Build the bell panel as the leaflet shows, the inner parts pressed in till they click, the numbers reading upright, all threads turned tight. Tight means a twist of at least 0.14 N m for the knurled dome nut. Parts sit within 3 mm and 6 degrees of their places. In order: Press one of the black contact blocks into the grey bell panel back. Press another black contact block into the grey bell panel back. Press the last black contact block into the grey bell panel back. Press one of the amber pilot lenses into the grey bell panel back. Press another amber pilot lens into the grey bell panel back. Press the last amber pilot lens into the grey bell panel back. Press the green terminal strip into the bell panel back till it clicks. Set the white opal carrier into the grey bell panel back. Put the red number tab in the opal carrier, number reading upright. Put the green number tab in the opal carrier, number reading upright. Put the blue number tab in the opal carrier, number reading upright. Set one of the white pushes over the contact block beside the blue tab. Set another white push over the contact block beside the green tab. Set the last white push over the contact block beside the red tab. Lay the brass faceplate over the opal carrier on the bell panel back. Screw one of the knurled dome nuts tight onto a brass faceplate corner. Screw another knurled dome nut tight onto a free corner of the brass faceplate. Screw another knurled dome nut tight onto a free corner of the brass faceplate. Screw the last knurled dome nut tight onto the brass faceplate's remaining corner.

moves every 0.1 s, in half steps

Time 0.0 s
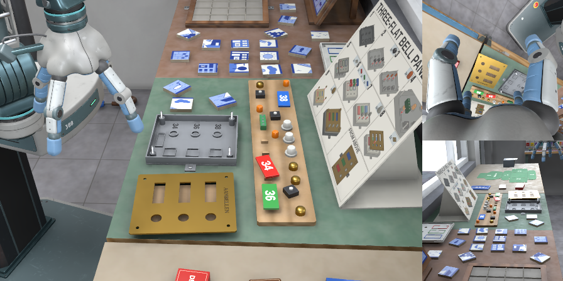C536 R446622429500600500536500593160t500407658i593500658m500593658r407500658e395566478

Rt500501500i499500500m500499500r501500500
R504502506t500512500i488500500m500488500r512500500
R512504516
R528510534t500511500i489500500m500489500r511500500e494500510
R546518554t500510499i490500499m500490499r510500499e498500514
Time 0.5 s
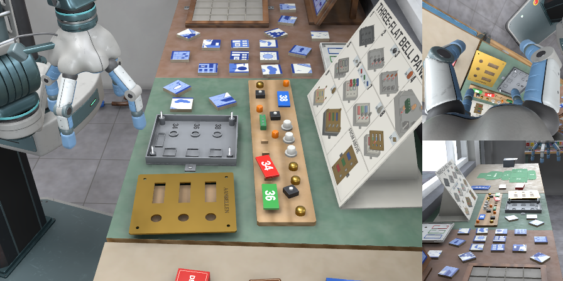C536 R450624434500600500536500593142t500420658i581500658m500581658r419500658e395566479

R559526577t500511500i489500500m500490500r511500500
R573532591t500511500i489500500m500489500r511500500
R579540601t500512500i489500500m500489500r511500500
R581546603t500511500i489500500m500489500r511500500
R581546601t500511500i489500500m500489500r511500500
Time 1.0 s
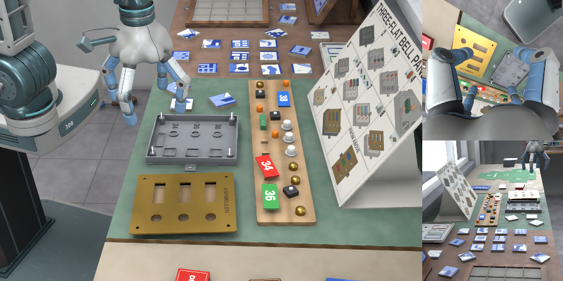C536 R469634459500600499536501593109t500438658i565500658m500565658r435500658e401566484

R581542601t500512500i489500500m500489500r511500500
R573534593t500512500i489500500m500489500r511500500
R563528581t500512500i489500500m500489500r511500500
R547518558t500512500i488500500m500488500r512500500
R530510538t500512500i488500500m500488500r512500500
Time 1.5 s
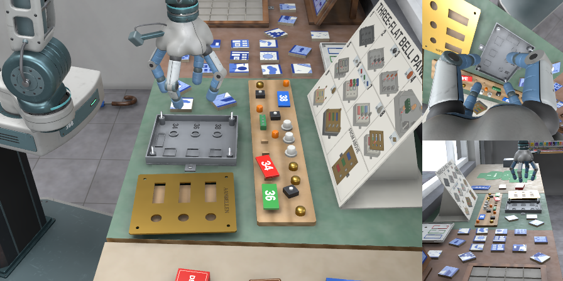C536 R486642480500600499536501593075t500456658i549500658m500549658r451500658e414566488

R514504520t500513500i487500500m500487500r513500500
R506502506t500513500i487500500m500487500r513500500
R502502500t500512500i487500500m500487500r513500500
Rt500506500i487500500m500487500r513500500
Rt500504499i494500499m500493499r506500499
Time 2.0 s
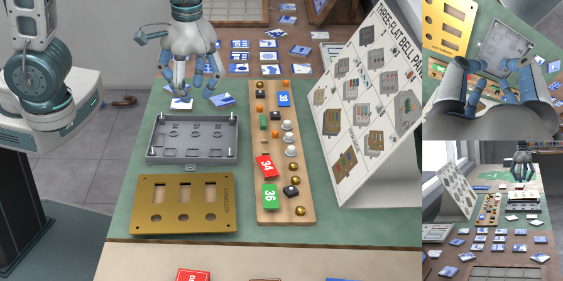C536 R487642482500600500536500593040t500472658i531500658m500531658r469500658e416566488

Ri494500499m500494499r506500499
Rt500509497i489500495m500489495r511500495
Rt500501500i497500499m500497499r503500499
Rt500509496i485500494m500485494r515500494
R504502506500504500500t500496501i503500502m500503502r497500502
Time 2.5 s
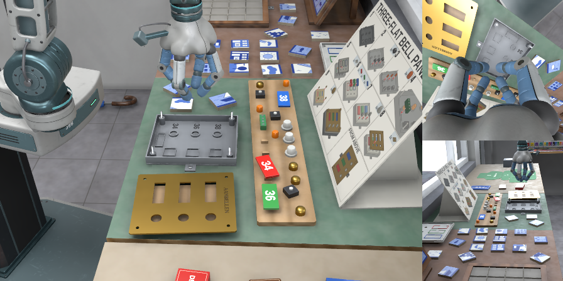C536 R487642482500600500536500593022t500479655i520500654m500520654r480500654e416566488

R512508516500510500500
R528516536500522500500t500494503
R543526556500538500500
R561538577500552500500i502500501
R573548593500560500500
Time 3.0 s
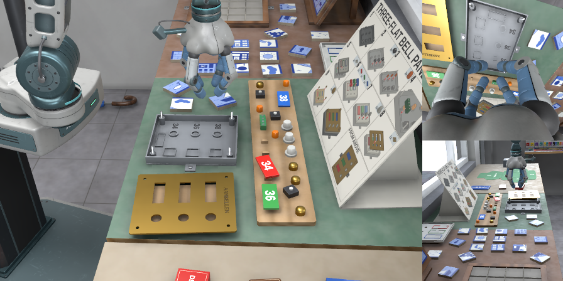C536 R498649496500600500564500577034t500473658i526500657m500526657r474500657e426567493

R579558601500566500500
R579568603500568500500
R579568603500568498500
R579560603500568498500
R573550597500564498500e581538557
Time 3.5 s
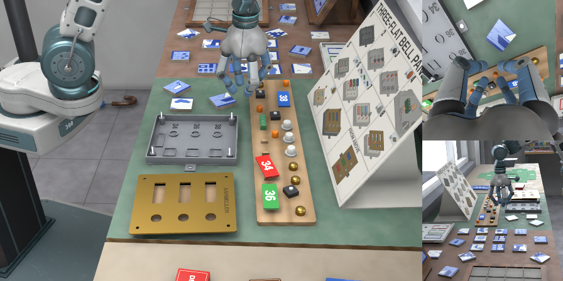C536 R519666524499600500597501525034t500473658i526500658m500526657r474500657e451574509

R565542583500554498500
R547528560500540498500
R532516540500528498500
R516506520502514498500
R506502506502504498500
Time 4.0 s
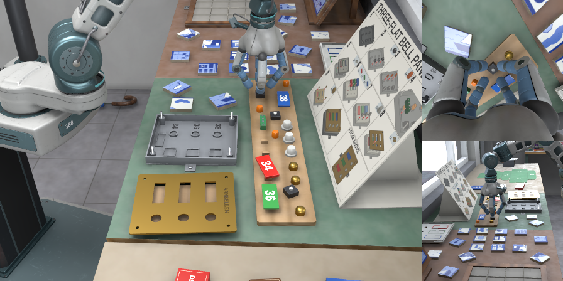C536 R528672536499600500600501497034t500473658i526500658m500526657r474500657e463581518

R502500500
hold
hold
R500508498
R500516498500502500500
R502520498
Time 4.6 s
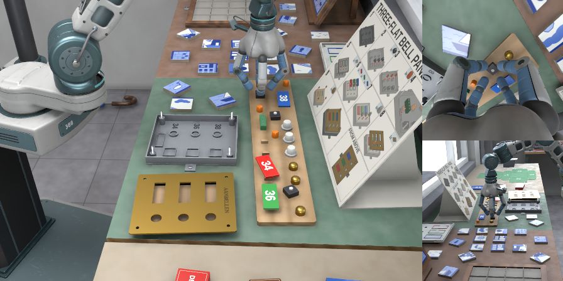C536 R528673536500600500600500497034t500473658i526500658m500526657r474500657e464581518

R500518500
R500516500
R500512500
hold
hold
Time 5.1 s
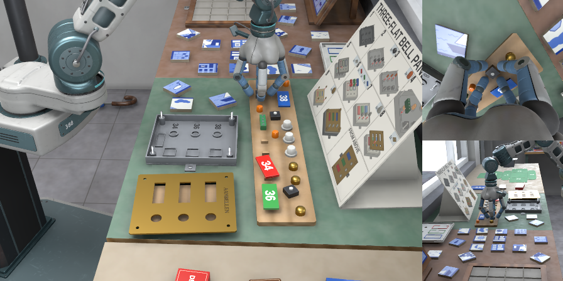C536 R528677536500600500600500496034t500473658i526500658m500526657r474500657e465582519

hold
R500500500t500505500i495500500m500496500r504500500
hold
Rt500506500i495500500m500496500r504500500
Rt500506500i495500500m500496500r504500500
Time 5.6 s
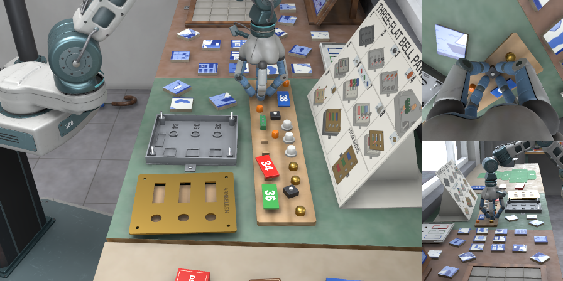C536 R528677536500600500600500496024t500479658i522500658m500522657r478500657e465582519

Rt500506500i495500500m500496500r504500500
Rt500506500i495500500m500496501r504500501
Rt500502499i498500499m500499500r501500500
Rt500506497i492500496m500493497r507500497
Rt500510494i486500492m500486492r513500492
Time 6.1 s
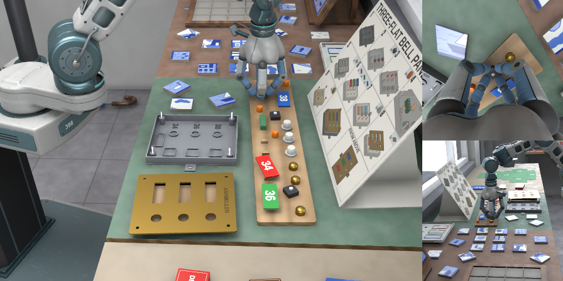C536 R528677536500600500600500496020t500482658i519500658m500521658r480500658e465582519

Rt500512494i482500491m500482491r517500491
R496490494i483500491m500483491r515500492
R492472484
R482458466
R470452446
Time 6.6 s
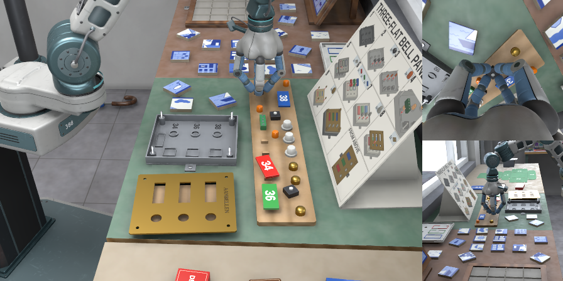C536 R526671531500600500600500496018t500483658i519500657m500520657r481500657e462580516

R459462424
R449480404500502500500
R443496389
R439500385500502502500
R439500387
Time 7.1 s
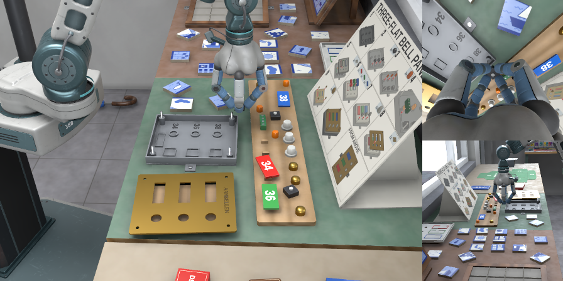C536 R511667503500600500600500495018t500483658i519500657m500520657r481500657e447572501

R441500389500502500500
R445512397
R453532412
R467542436498502502500
R478540460
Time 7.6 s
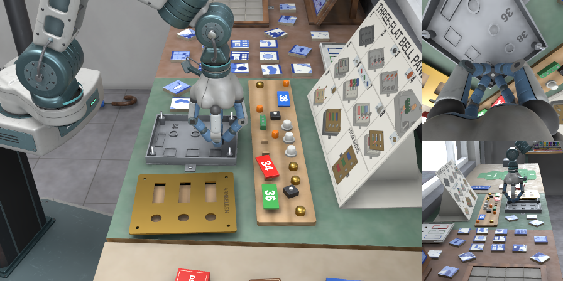C536 R499674480500600500600500494018t500483658i519500657m500520657r481500657e438571490

R488528478
R496512490
R498504498
hold
hold
hold
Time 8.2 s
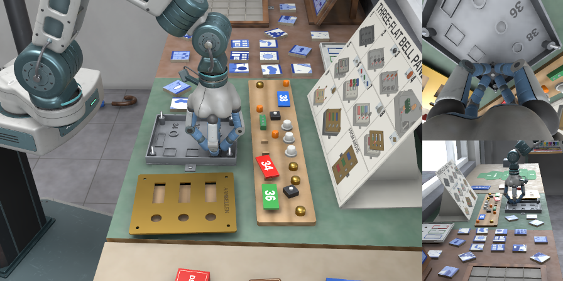C536 R498676478500600500600500494018t500483658i519500657m500520657r481500657e439571488

R500502502
R500506502
R498510502
R498510500
R500508500
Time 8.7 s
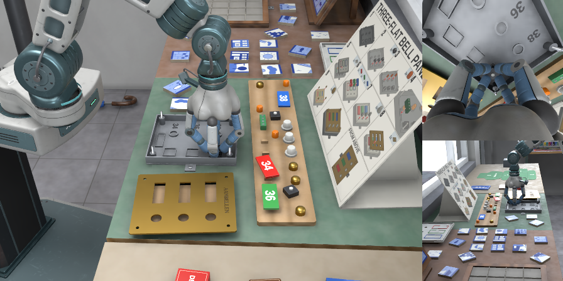C536 R498678479500600500600500493018t500483658i518500657m500520657r481500657e440572488

R500508500
R500514500i485500492
R500520500
R500522500
R500526500
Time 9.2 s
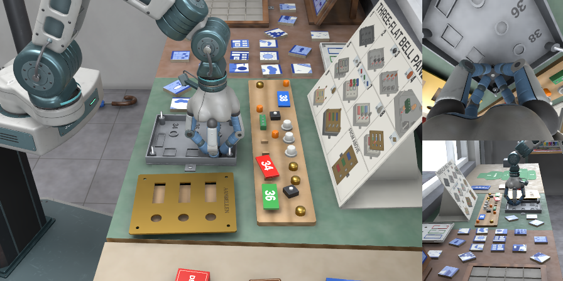C536 R498679479501600500600499493018t500483657i518500657m500520657r481500656e441572488

R500526500
R500522500
R500510500
R500500500
R500498502
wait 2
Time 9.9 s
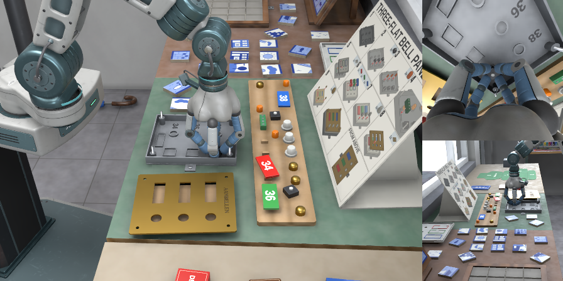C536 R498679479500600500600500493018t500482657i518500657m500520657r481500657e440572488

Rt500506497i492500496m500492496r508500496
Rt500499500i501500500m500500499r501500500
Rt500498500i502500500m500502500r498500500
Rt500496500i504500500m500504500r496500500
R500500500t500492500i506500500m500506500r493500500
Rm500506500r492500500
Rm500502501r492500501
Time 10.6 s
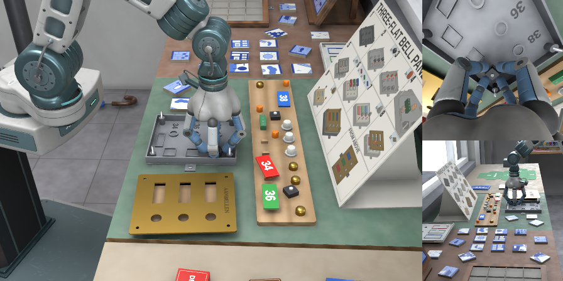C536 R498679479500600500600500494033t500475658i524500657m500526657r477500656e440572488

Rt500499500r491500502
R500490498r491500502
R500472496r491500502
R500458496r492500502
R504454496500498500500r498500501e478496496
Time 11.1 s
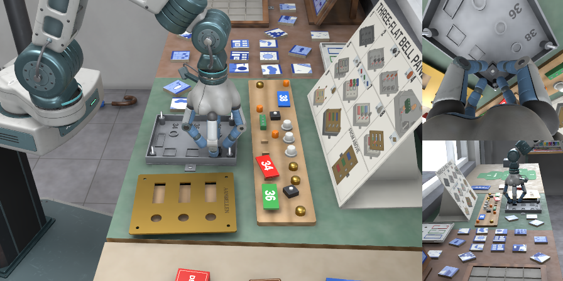C536 R498674479500600500600500493034t500474658i526500657m500526658r468500658e438571489

R516464484500492500500r505500500
R534482462500486500500
R559496443502480500500r505500500
R579502425500472500500r503500500
R589502411500466500500
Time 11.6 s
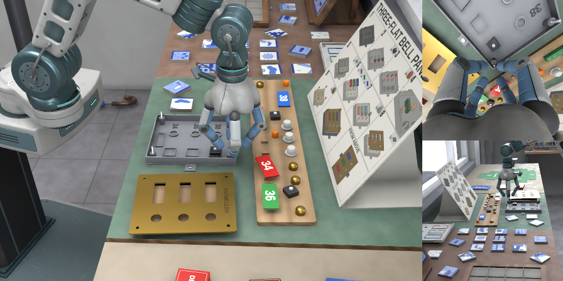C536 R510669467500600500600500509034t500474658i526500657m500526658r473500658e446576483

R593504409500464500500
R589510411500466498500
R585514417498470498500
R569514433498474498500
R548510456498482498500
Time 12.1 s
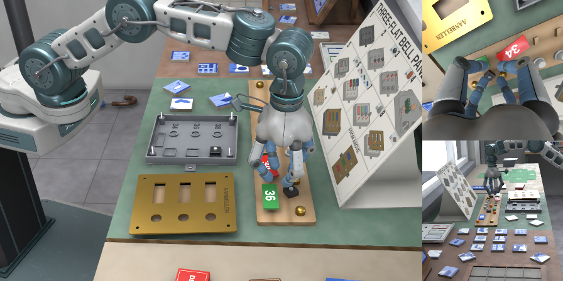C536 R533671445499600501593501538034t500474658i526500657m500526658r474500658e467598473

R526504476498490498500
R510502492
hold
R502500500
hold
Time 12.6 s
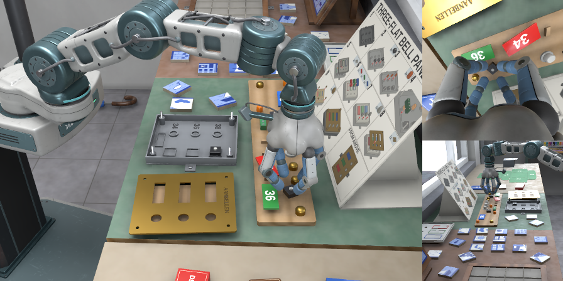C536 R536672442500600500591500542034t500474658i526500657m500526658r474500658e471604472

hold
hold
R500504500t500506500i495500501m500493500r506500500
R500508500t500512500i489500501m500488500r512500500
R502510500i489500500
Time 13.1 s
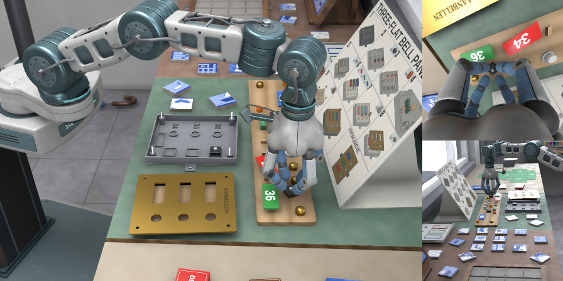C536 R536673442500600500591500542019t500481658i520500658m500519658r480500658e471604472

R502508500t500503499i495500498m500494498r506500498
R502508500t500503500i496500500m500497500r504500500
R500508500t500504498i494500497m500494497r506500497
R500508500t500509497i488500495m500488495r511500495
Rt500501499i498500499m500497499r502500499
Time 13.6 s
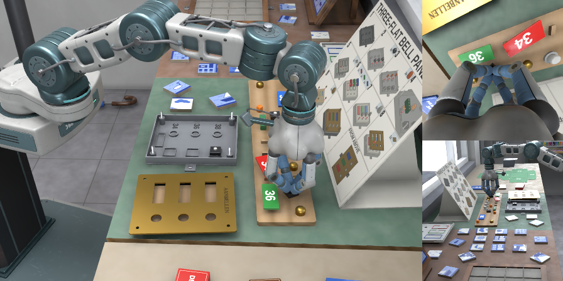C536 R536675442500600500591500542004t500488656i511500655m500511656r489500655e471605472

R502502498t500503499i495500498m500495498r505500498
R506502494m500495498r505500498
R512502492t500504498i494500497m500493497r507500497
R514502490t500498502i503500502m500503502r497500502
R510502492
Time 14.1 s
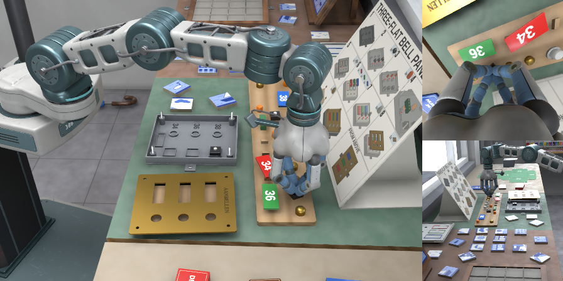C536 R539675440500600500591500542005t500487657i512500656m500511656r488500657e474609472

R506504494t500498501m500503501
R504504496i501500501m500503501
Rm500503501
Ri501500501
R502504498i502500501m500501500
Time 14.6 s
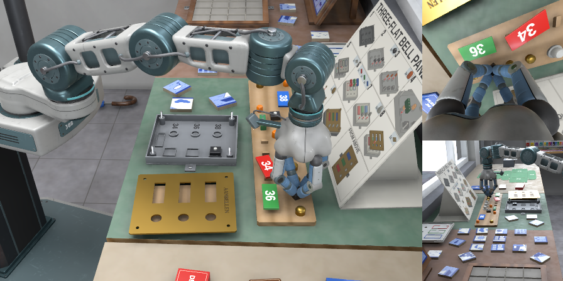C536 R539675440500600500591500542009t500486657i513500657m500515658r486500658e475612472

hold
Rm500499500
R500500500
Ri503500501
hold
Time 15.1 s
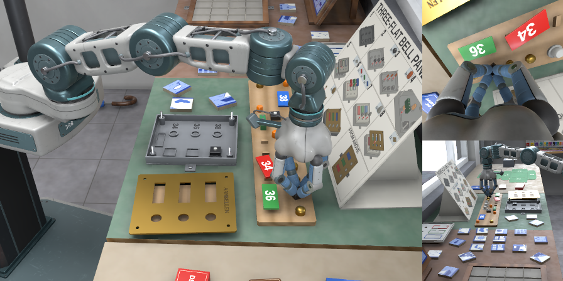C536 R539675440500600500591500542009t500486657i514500657m500514658r486500658e475612472

hold
Rt500496500i506500501m500504500r496500500
Rt500487500i516500501m500513500r488500500
Rt500488500i518500501r488500500
Ri511500500
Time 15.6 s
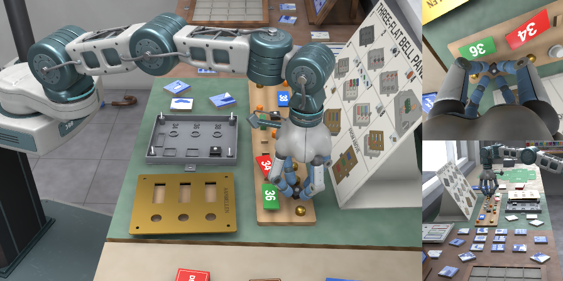C536 R539675440500600500591500542030t500475657i528500658m500524658r476500658e475612472

Ri502500500
Ri497500499
hold
R500486498
R500470498i499500500
R502458500
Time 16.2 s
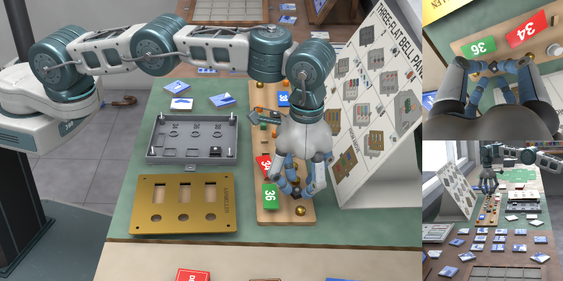C536 R540672440500600500591500542034t500474657i527500657m500527658r474500658e475613472

R500458502e514524512
R498472502e508518508
Re502512502
hold
hold
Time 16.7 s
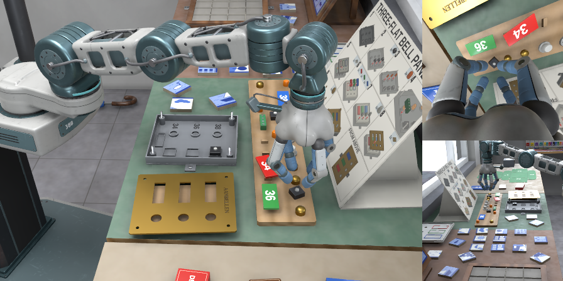C536 R539665440500600500591500542034t500474657i527500657m500527658r474500658e477616473

hold
hold
B503500500
B513500499
B525500497
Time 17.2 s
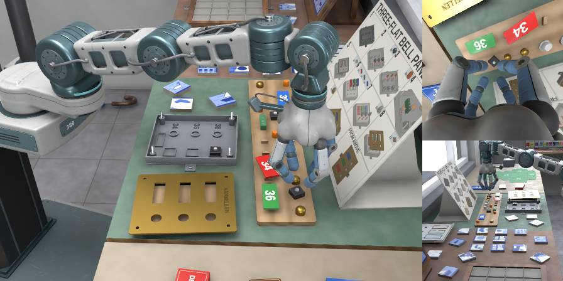C536 R541665439500600500591500542034t500474657i527500657m500527658r474500658e480616472

B530500496
B523500497
hold
hold
hold
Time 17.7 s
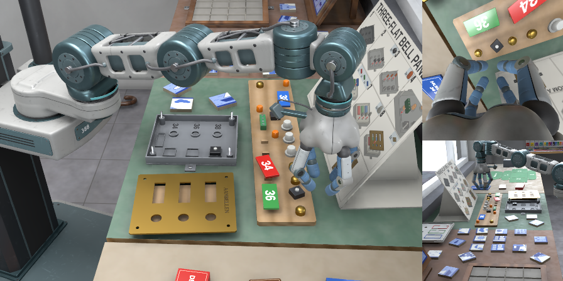C536 R549665434500600500591500541034t500474657i527500657m500527658r474500658e488616468

hold
hold
hold
R494504504e492448518
R484510510
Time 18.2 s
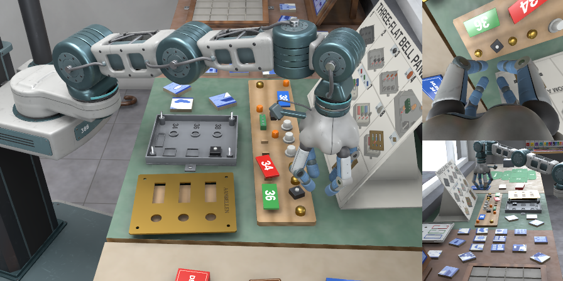C536 R549666434500600500591500541034t500474657i527500657m500527658r474500658e487612469

R476510516
R476512512
R474514514
R464518524
R464518524500498500500
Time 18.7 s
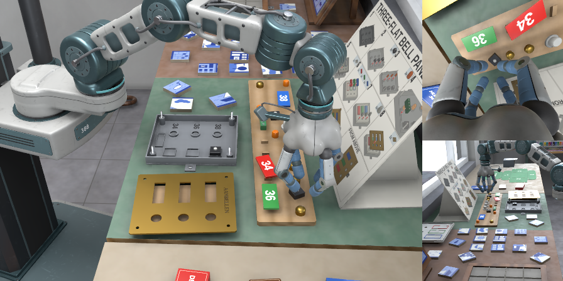C536 R542670439500600500591500541034t500474657i527500657m500527658r474500658e481595477

R478512512
hold
R500502500
hold
hold
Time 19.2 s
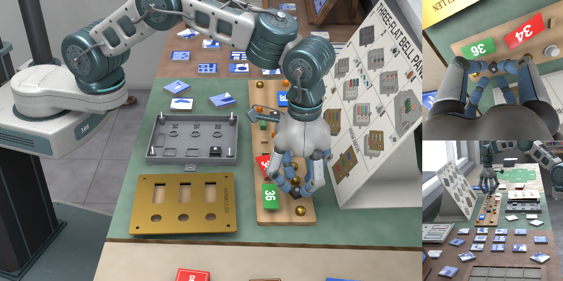C536 R539672440500600500591500542034t500474657i527500657m500527658r474500658e479592478

R500508502500502500500
R502514504
R502518504
R500520502
R500516502
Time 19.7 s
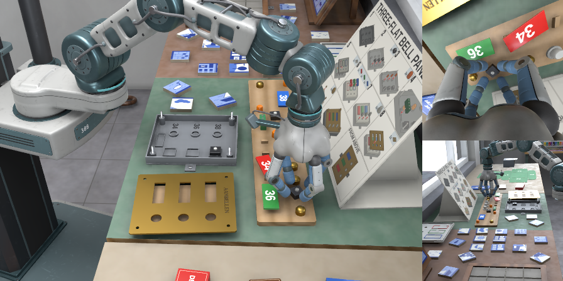C536 R539676441500600500591500541034t500474657i527500657m500527658r474500658e480593479

R500510500
R500506500
hold
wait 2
Rt500504500i495500500m500494500r506500500
hold
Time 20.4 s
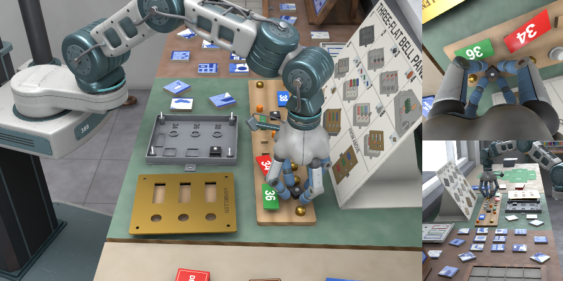C536 R539677441500600500591500541033t500474657i526500657m500526658r474500658e480594479

Rt500504500i495500500
Rt500505500i495500500m500494500r506500500
Ri495500500m500494500r506500500
Rt500505500i495500500m500494500r506500500
Rt500502499i496500498m500495498r505500498
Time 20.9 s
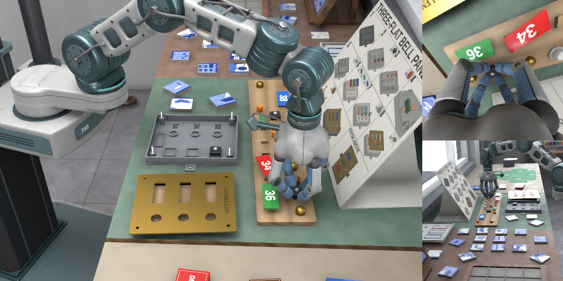C536 R539677441500600500591500541021t500480658i520500659m500519659r481500659e480594479

Rt500506497i489500495m500489494r511500494
Rt500510494i483500491m500483490r517500490
Ri483500490m500483490r518500490
R496490502500502500500i483500491r517500491
R490472508500504500500
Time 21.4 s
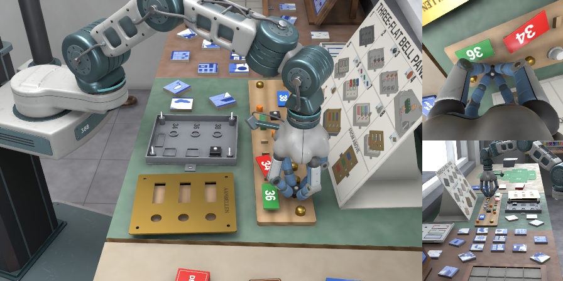C536 R538676441500600500592500540019t500481657i519500657m500518657r482500658e480593479

R478458516500506500500
R464454526500508500500
R448462538500514500500
R434480551500518500500
R419494561500522502500e443446565
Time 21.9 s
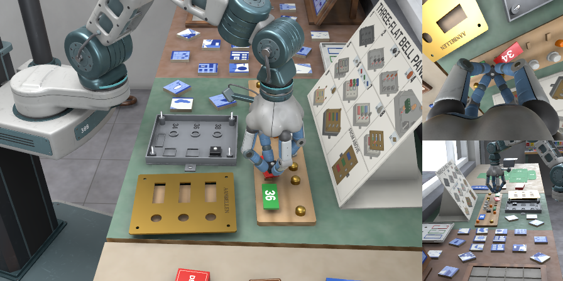C536 R525667451501600500596499529019t500481657i519500657m500518657r482500658e470580488

R405500569502524502500e437450573
R397500575502526502500e429452575
R395500577500526502500
R401500573500526502500
R411500567502524502500
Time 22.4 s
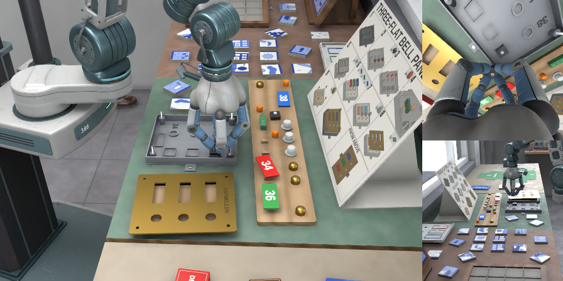C536 R499667470501600499600499505019t500481657i519500657m500518657r482500658e450568508

R425512555502520502500
R440530543502514502500
R456540532500510502500
R472538520500508502500
R486526510
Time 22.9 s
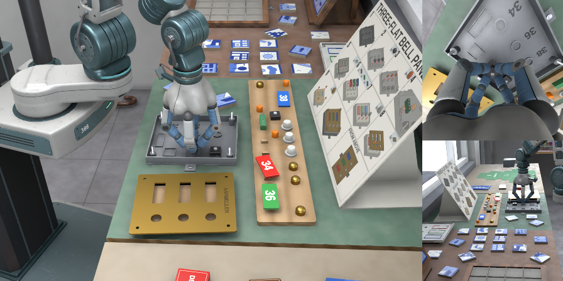C536 R486675479501600500600499494019t500481657i519500657m500518657r482500658e442566517

R494514504
R498504500
hold
hold
hold
R502504498
